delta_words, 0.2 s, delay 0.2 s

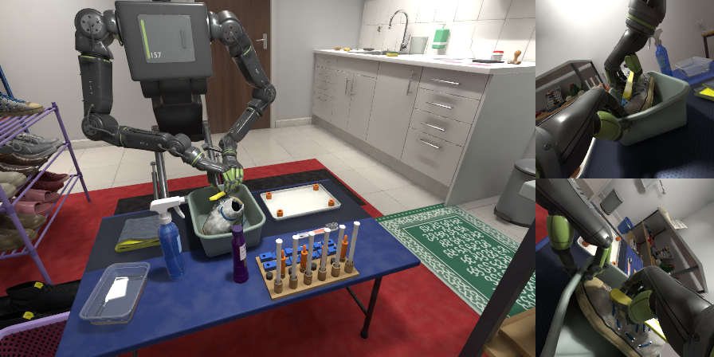R -160 501 848, 20 95 -25, 98 -18 13, 16, tips 17 33 124, 22 65 125, 4 62 124, -12 59 121, -27 59 109. L -165 536 938, -7 82 -57, -37 51 78, 0, tips 15 -40 124, 20 -54 124, 5 -57 125, -12 -60 121, -27 -74 109. Base. Camera 631, 0 47 88, 100 0 0

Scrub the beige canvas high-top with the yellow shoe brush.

R left 11 up 6 near 32 ccw 2 tipright 5 close 16t503540479i498472488m501490496r500496499l500500500 L right 1 tipaway 0 close 1t505477490i500513495m500508497r501504499l500502500 B500500500
